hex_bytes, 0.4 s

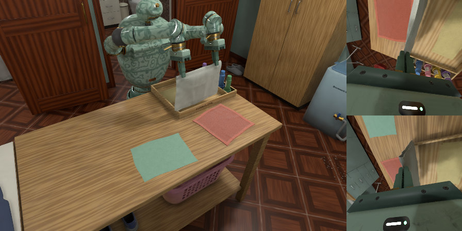R 48 535 948, 16 95 -25, -52 30 80, 2. L 229 534 1071, 17 95 -26, -52 31 79, 2. Base. Camera 795, 0 64 77, 100 0 0

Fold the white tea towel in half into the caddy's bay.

800800800800800800FFF800800800800800800FFF7C1A86802
